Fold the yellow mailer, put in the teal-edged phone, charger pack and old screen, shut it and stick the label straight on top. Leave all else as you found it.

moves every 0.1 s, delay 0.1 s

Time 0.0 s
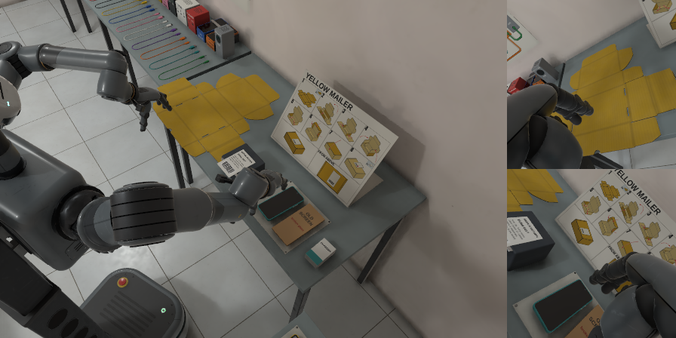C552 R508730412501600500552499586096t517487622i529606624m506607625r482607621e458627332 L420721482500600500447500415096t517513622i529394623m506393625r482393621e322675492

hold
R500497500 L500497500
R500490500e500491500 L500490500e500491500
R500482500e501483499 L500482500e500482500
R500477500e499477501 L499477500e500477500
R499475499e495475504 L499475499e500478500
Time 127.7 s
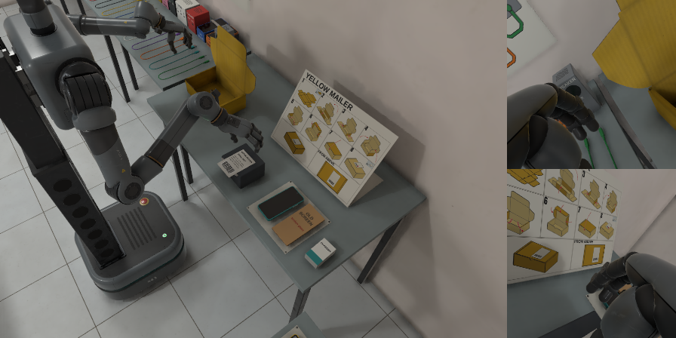C552 R498747476520598505592483464075t517501624i528592625m506592624r483592621e406734421 L424745613512599498420508441050t517487623i527421625m506420625r484420621e307707593

R538501450500523507500t500498500i500502500m500502500r500502500e528497512
R539501449499523507500t500494500i501505500m500506500r499506500e533493512
R539502450499523507500e535490511
R536512453499521507500e532489509
R532524457500519506500i500501500e527489508
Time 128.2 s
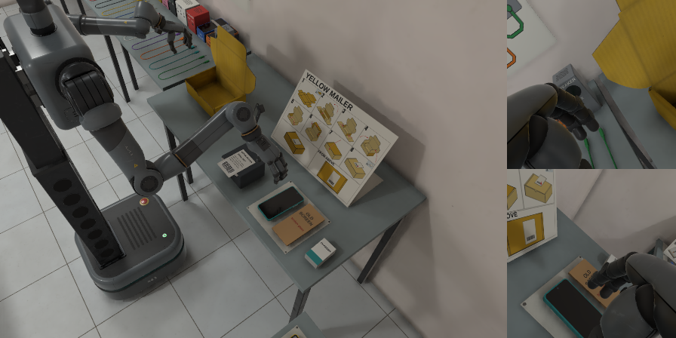C552 R518749449506600501570496428090t517493624i528600625m506599625r483600621e421732428 L424745613512599498420509441050t517487623i527420625m506420625r484420621e307707593

R521522471500513503500e517493505
R510510488
hold
R500498500499500499500
hold
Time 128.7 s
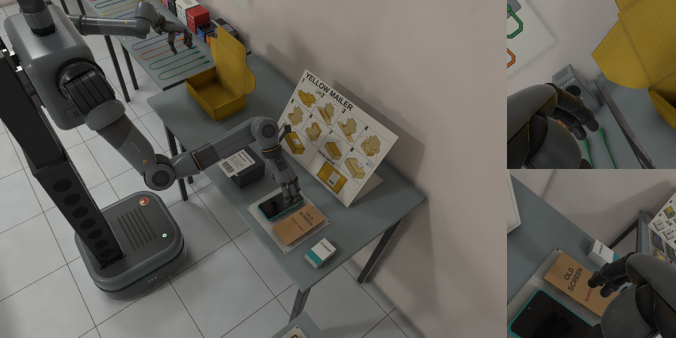C552 R527757437499600501555501416092t517493624i529601625m506600625r483601621e429729430 L424745613512599498420508441050t517487623i527420625m506420625r484420621e307707593

hold
hold
R501500499 L500499500
L500499500
hold
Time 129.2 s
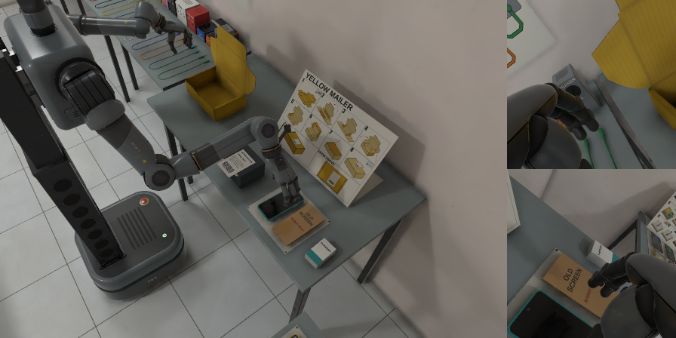C552 R527757437500600500555500416092t517493624i529601625m506600625r483601621e429728430 L424745613512599498420508441050t517487623i527420625m506420625r484420621e308707593

hold
R499518499t500502500i500499500r500498500
R498535497t500505501i500498500m500499500
R498536497t500502500m500498500r500498500
R498529498t500503500i500499500
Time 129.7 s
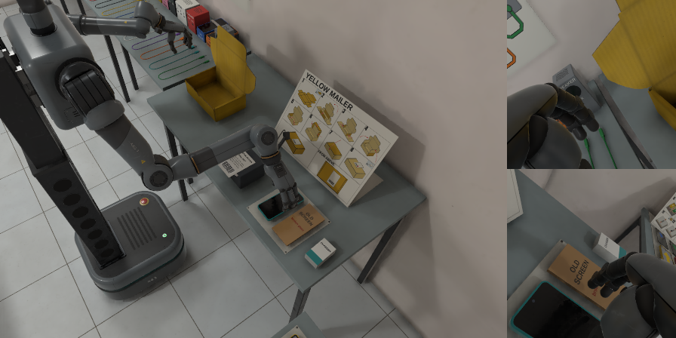C552 R527766436499600500555500416087t517496624i528599625m506600625r483599621e428729430 L424744613512599498420508441050t517487623i527420625m506420625r484420621e308707593

R498525500t500508501i500496501m500497500
R499519500t500501500i500499500m500499500
R500511500t500497499
Rt500495499
hold
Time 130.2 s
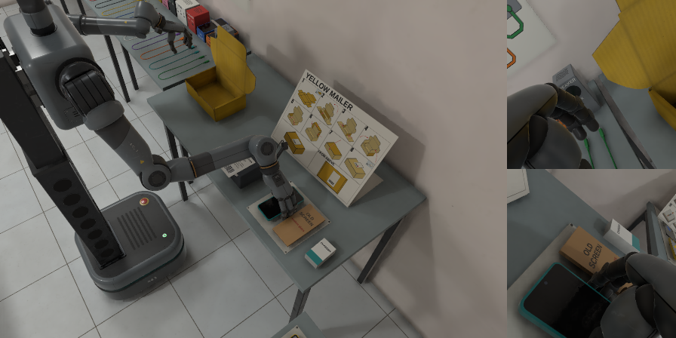C552 R527776436500600500555500416083t517498624i528597625m506597624r483598621e426731431 L424744613512599498420508441050t517487623i527420625m506420625r484420621e308707593

hold
Rm500501500
hold
hold
R499500500
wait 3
Rt500505500i500496500m500495500r500495500
hold
Rt500505500i500496500m500495500r500495500
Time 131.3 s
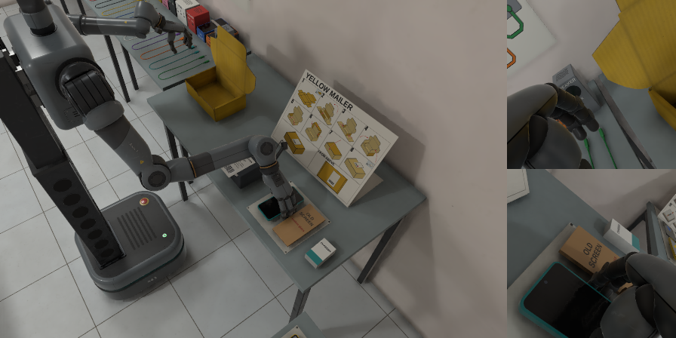C552 R526776436500600500555500416081t517498624i528595625m506596624r483596621e425731431 L424744613512599498420508441050t517487623i527420625m506420625r484420621e308707593

Rt500505500i500496500m500495500r500495500
Rt500505500m500495500r500495500
Rt500505500i500496500m500495500r500495500
Rt500504500i500496500m500495500r500495500
Rt500501500i500501500m500499500r500499500
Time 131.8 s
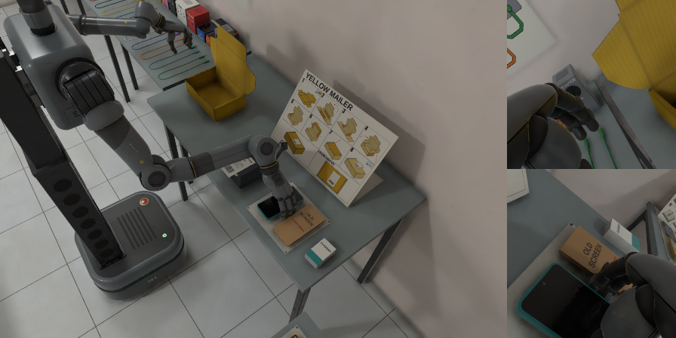C552 R527776436500600500555500416070t517504624i528590625m506590624r484589621e425731431 L424744613512599498420508441050t517487623i527420625m506420625r484420621e308707593

Rt500507500i500498500m500499500r500499500
Rt500514500i500495500m500498500r500499500
Rt501518500i499492500m500496500r500498500
hold
Rt501517499i499491500m500494500r500497500
hold
R501493499
R501479499
R500463503500497500500
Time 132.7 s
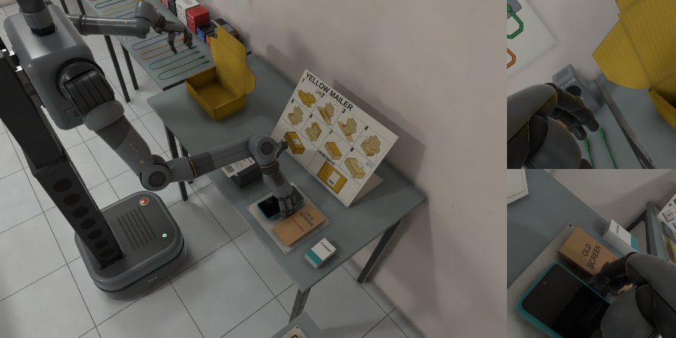C552 R527774435500600500554500416067t517506624i527589625m506589625r484589621e426731431 L424744613512599498420508441050t517487623i527420625m506420625r484420621e308707593

R495451512500492500500e502497492
R491451521500488500500e500498492
R488459528500486500500
R485472536499484501500
R481487546500482501500
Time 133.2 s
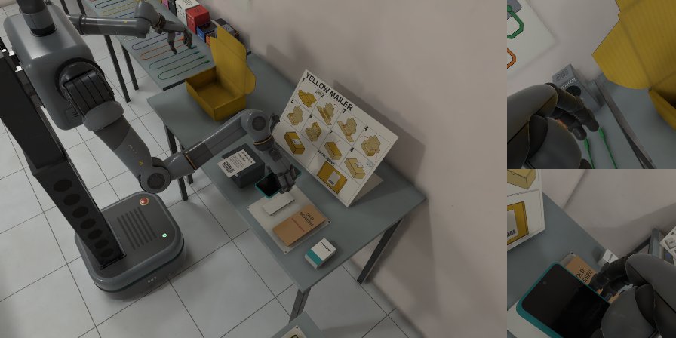C552 R522750448500600499572500431067t517506624i527589625m506589625r484589621e425730429 L424744613512599498420508441050t517487623i527420625m506420625r484420621e308707593

R478496553500481500500
R477498554500482500500e492504505
R478498553501482501500e495503505
R478499552501481501500e496503508
R478499552500481500500e498503510
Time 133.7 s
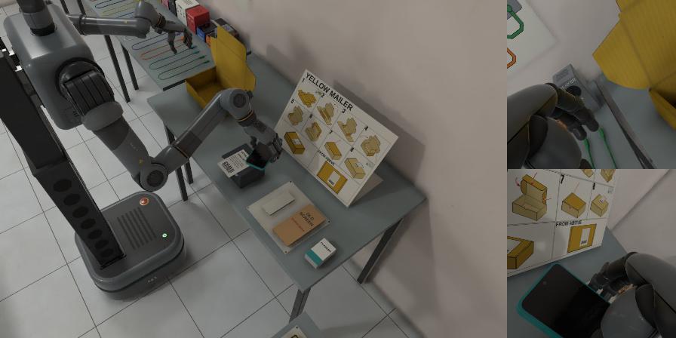C552 R511749474500600500590500457067t517506624i527589625m506589625r484589621e422732431 L424744613512599498420508441050t517487623i527420625m506420625r484420621e308706593

R478498553500482500500e500502511
R478498553501482501500e502502512
R478498553501481501500e503501514
R478499552501481500500e504500515
R478498552501482500500e505499516
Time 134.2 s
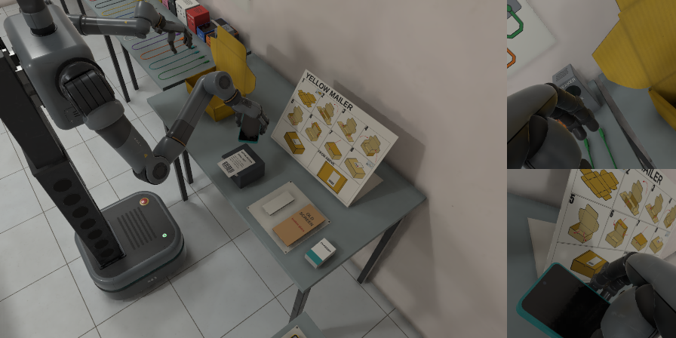C552 R497749506500600499600500495067t517506624i527589625m506589625r484589621e422733439 L424744613512599498420508441050t517487623i527420625m506420625r484420621e308707593

R477498553500482501500e507499519
R478498553500481500500e507498520
R477499553501482500500e506497521
R475499551501483500500
R473500549501485500500
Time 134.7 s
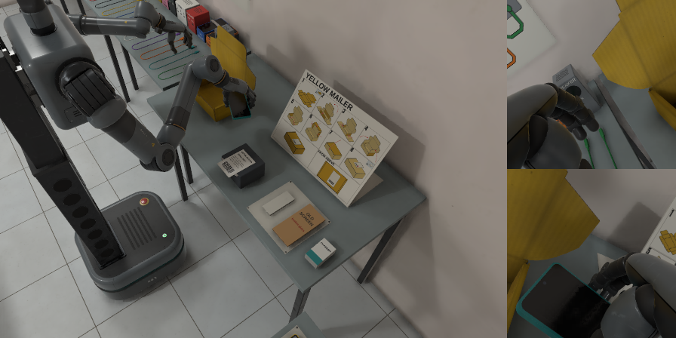C552 R486748533500600499597500526067t517506624i527589625m506589625r484589621e425732449 L424744613512599498420508441050t517487623i527420625m506420625r484420621e308707593

R470501547501487500500e503496523
R468502547500488500500e512492520
R468502547500488501500e518488519
R469502546501488501500e516486521
R468502547501488500500e517483524
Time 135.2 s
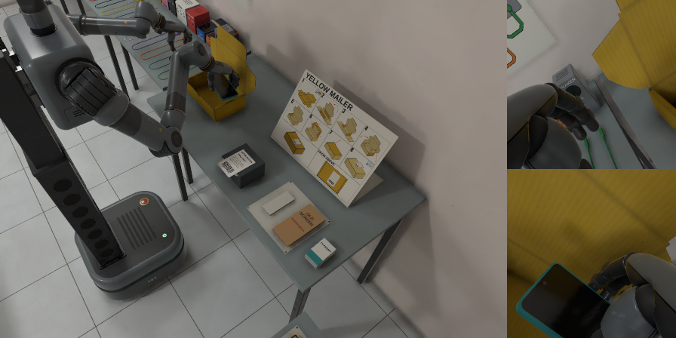C552 R467750562500600499586500551067t517506624i527589625m506589625r484589621e432727463 L424744613512599498420508441050t517487623i527420625m506420625r484420621e308707593

R475501535501490500500e513486519
R489500516
hold
hold
hold
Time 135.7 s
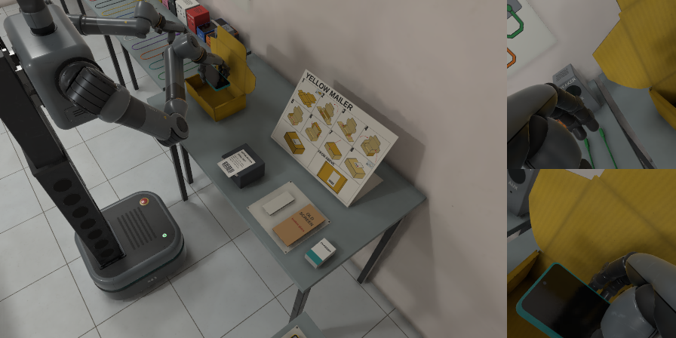C552 R460750571500600500581500559067t517506624i527589625m506589625r484589621e435723469 L424744613512599498420508441050t517487623i527420625m506420625r484420621e308707593

hold
R499522501
R498544501e500503494
R499552499e504500493
R501548499500500500500e499501496
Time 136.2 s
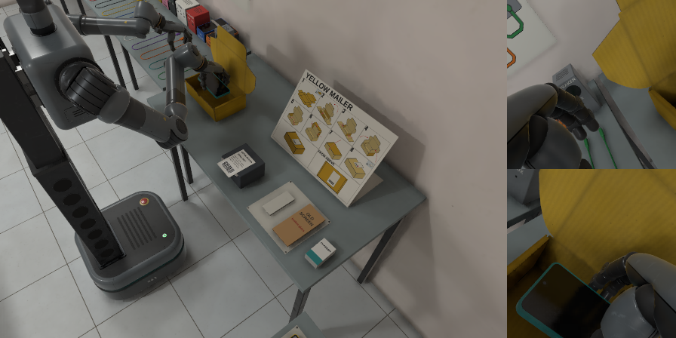C552 R460766572500600500581500559067t517506624i527589625m506589625r484589621e435724466 L424744613512599498420508441050t517487623i527420625m506420625r484420621e308707593

R500536499e495503499
R499521500t500513500i500493501m500496500r500498500
R499509500t500504500i500498500m500498500r500499500
Rt500499500i500501500m500501500r500501500
R500502499t500499500r500502500
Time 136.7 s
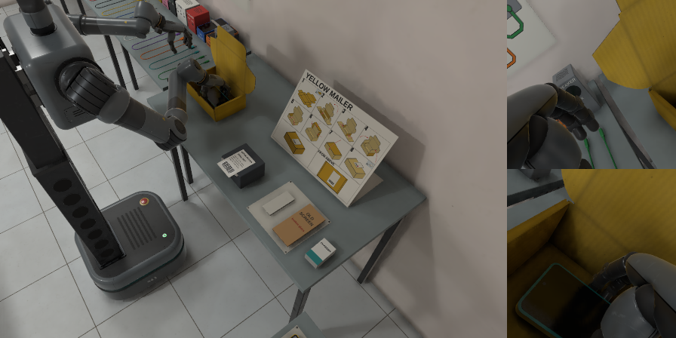C552 R460776572500600500581500558069t517505623i527590625m506590624r484589621e433725466 L424744613512599498420509441050t517487623i527420625m506420625r484420621e308706593

Rt500499500i500502500m500502500r500502500
Rt500498500i500503500m500503500r500503500
Rt500494500i501505500m500507500r500505500
Rt500489500i501508500m500513500r499509500
Rt500492500m500514500
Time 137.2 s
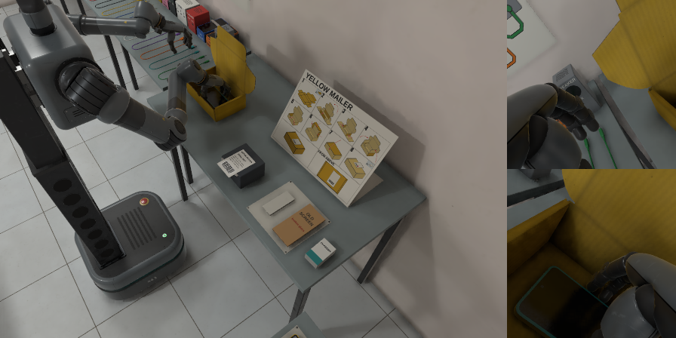C552 R460776572500600500581500559078t517499624i528595625m506593624r483595621e433725466 L424744613512599498420509441050t517487623i527420625m506420625r484420621e308707593

Rm500512500r500504500
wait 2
Rm500500501
R500501500t500502500i500499500m500499500
Rt500507502i500497501m500497501
R500498500t500510502i500495501m500496500
R500483500t500507502
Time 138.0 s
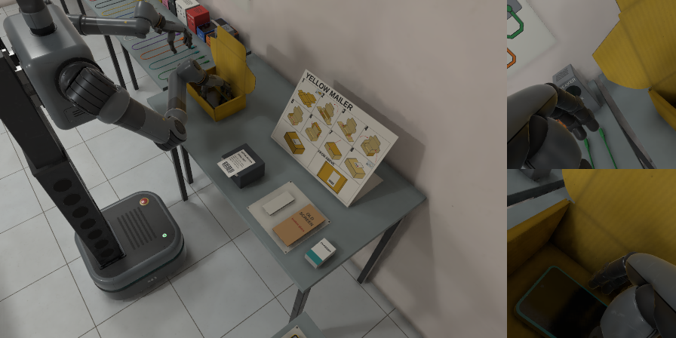C552 R460776572500600500581500558091t517495624i528599625m506606624r483600621e433725466 L424744613512599498420509441050t517487623i527420625m506420625r484420621e308707593

R500467500t500505500
R500458500t500492498i500504499m500498500
R501458500m500498500e510493503
R501457501e511491505
R501461496
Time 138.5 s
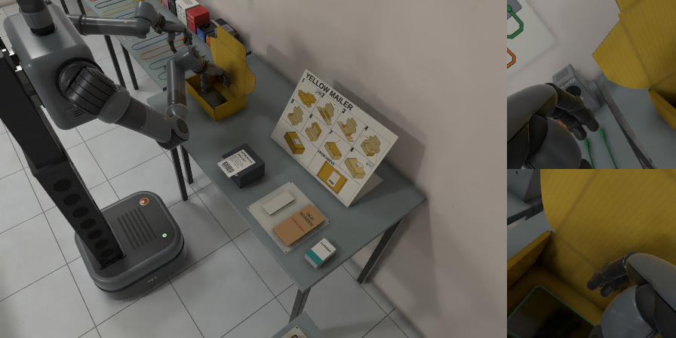C552 R460760571500600500581500559086t517497624i528598625m506601625r483600621e436723467 L424744613512599498420508441050t517487623i527420625m506420625r484420621e308707593

R503475475500504500500i500501500
R506490451500508500500
R508496440501509500500
R508497438501509500500e495508448
R508498438500509500500
